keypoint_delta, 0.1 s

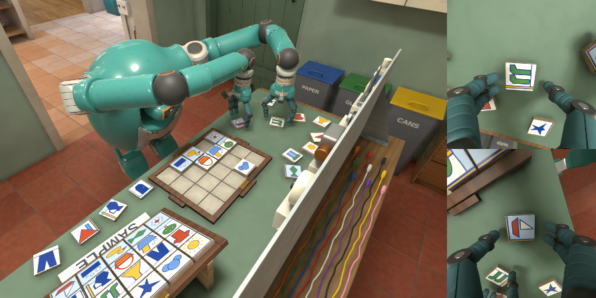R 76 606 843, 0 100 1, -47 -1 88, 74, tips 0 -46 146, 12 45 147, -12 45 147. L 228 607 857, 1 100 0, -96 1 28, 73, tips 0 46 146, 12 -45 147, -12 -45 147. Base. Camera 657, 1 68 73, 100 -2 0

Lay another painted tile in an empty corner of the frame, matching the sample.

R500502499498501504502501496t500502500i500498500m500498500 L500500500496500501504500498t500500500i500500500m500500500 B500500500
